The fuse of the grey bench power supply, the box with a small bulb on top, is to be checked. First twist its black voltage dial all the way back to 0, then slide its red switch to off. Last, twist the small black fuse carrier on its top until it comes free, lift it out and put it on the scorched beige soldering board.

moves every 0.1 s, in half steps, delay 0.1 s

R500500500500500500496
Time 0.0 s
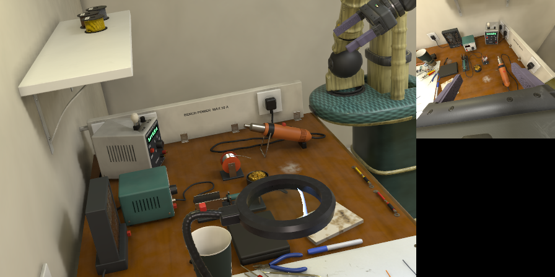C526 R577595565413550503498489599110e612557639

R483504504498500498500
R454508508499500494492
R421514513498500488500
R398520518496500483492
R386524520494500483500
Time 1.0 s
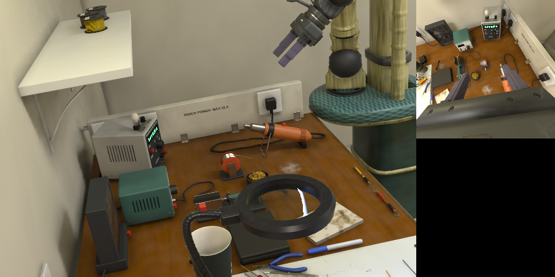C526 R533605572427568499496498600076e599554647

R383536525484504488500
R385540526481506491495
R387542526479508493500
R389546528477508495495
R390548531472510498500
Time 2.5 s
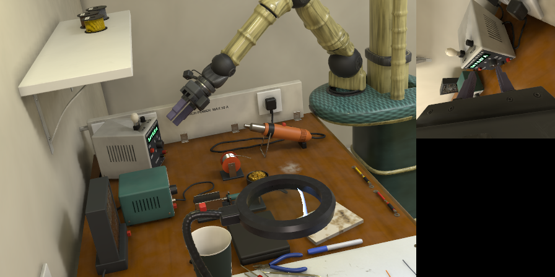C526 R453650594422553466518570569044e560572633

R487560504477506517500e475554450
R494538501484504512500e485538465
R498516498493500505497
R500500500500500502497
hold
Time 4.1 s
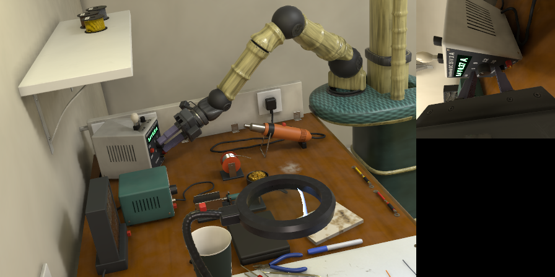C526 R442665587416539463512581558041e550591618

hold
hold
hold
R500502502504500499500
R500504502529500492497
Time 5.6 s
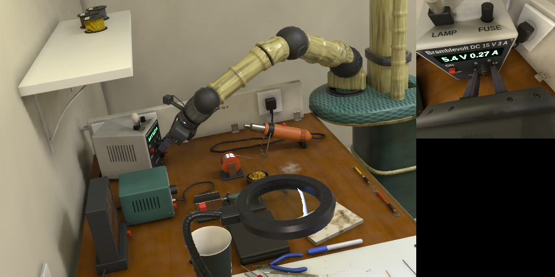C526 R443666590431565533521475595027e550607607

R498502500529498492513
R498502498513498496500
hold
hold
R500500498494498501500
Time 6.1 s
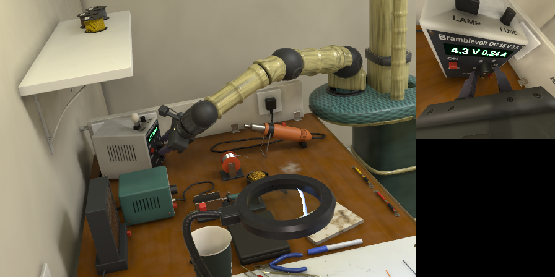C526 R443666590435558549519450584040e545619604

R498502498471498506500
R499500496446500510500
R501496496435500513500
R501498496433500515500
R501500496431500514500
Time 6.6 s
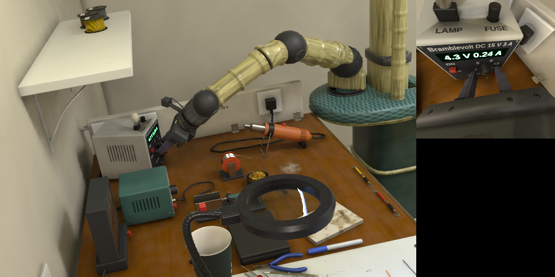C526 R443666589430566528521481596040e550605608

R501498496431500514500
R499496496431500514500
R499496494431498514500
R499498496433498515500
R499496496435500515500e488492516
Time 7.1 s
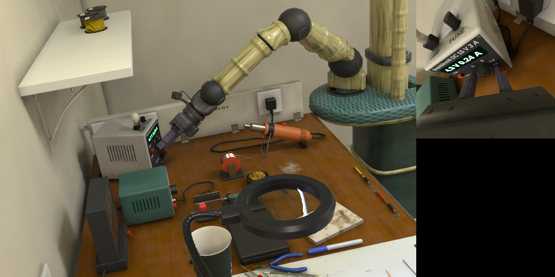C526 R443666588421560487519545587040e554592614

R499494496446500512500
R498494500462500509485
R500498498481498505500
R502500500494498501500
R502500500498500500497
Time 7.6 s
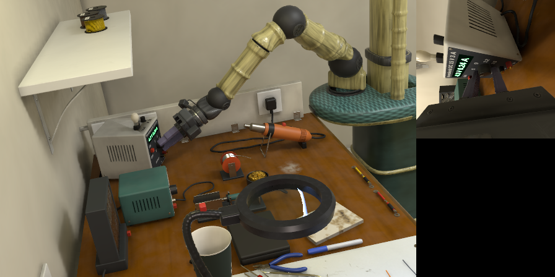C526 R442665588416542465513578561027e551591617

R502500500504500499500
R500504500529500492500
R502504500556500488500
R502506500569500486500
R502506500571498486500
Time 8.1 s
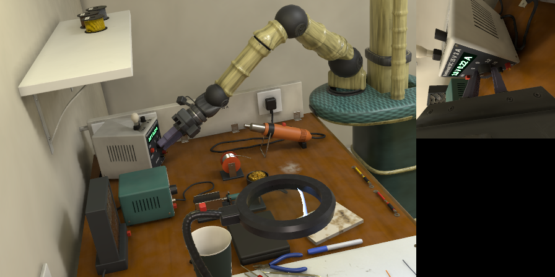C526 R442665588418552474517563575027e553591615

R502504500571498484500
R502504502571498484500
R502504500571498484500
R502502500571498484500
R500502500569498484500
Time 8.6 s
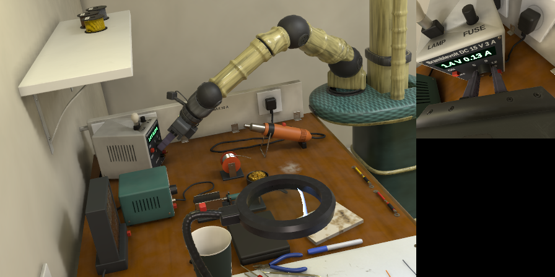C526 R443666589427567516522501598027e552598610

R500502500567498485500
R500502500550496489500
R500502498529496492513
R498502498513498496500
hold
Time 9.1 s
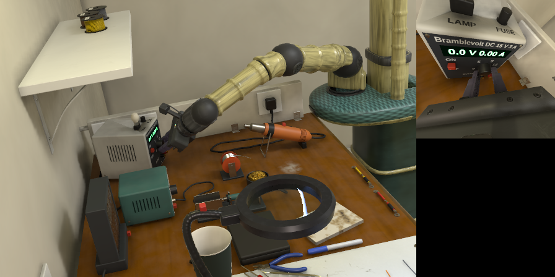C526 R443666590434558548519452585031e545617605

R500500500
hold
hold
hold
R519492493493498503500
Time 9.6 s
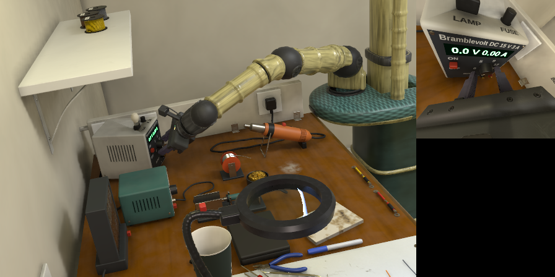C526 R443666590435558548519450585040e545618605

R537486481483498504494
R529482464469498508500
R505486452458498512495
R492486446452498513500
R490484446452498511500
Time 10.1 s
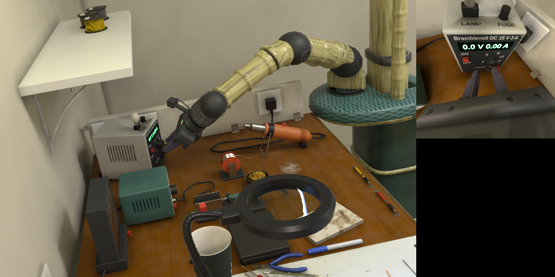C526 R447663581429563532520474595029e552607604

R481490461462498509500
R475498478477498507500
R471504492487500504500
R471506502496500501497
R481506503500498500497
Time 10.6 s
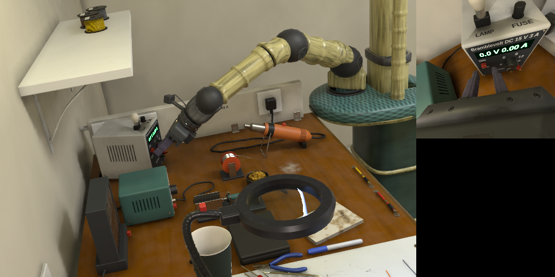C526 R441662574425564515520500598029e550606607

R492504503500498500481
R498500500500500500500
hold
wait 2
R500506502
R500512502
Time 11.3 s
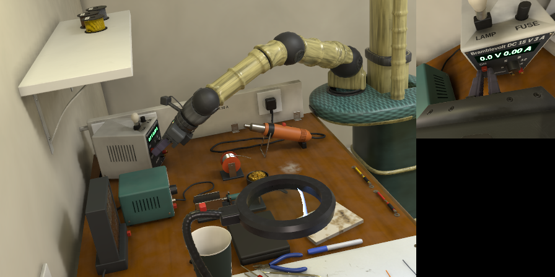C526 R440663574425564515519500598011e548608607

R500518502
R500522502
R500512502
hold
hold
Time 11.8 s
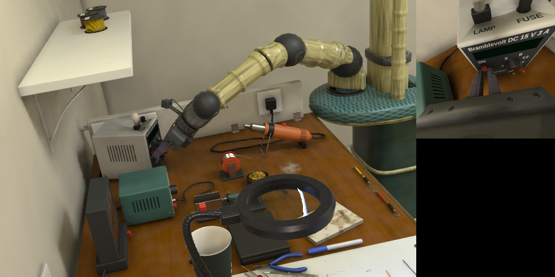C526 R440665574424564515519500598011e548609607

R500500500500500500500
hold
hold
hold
R500500500500500500516
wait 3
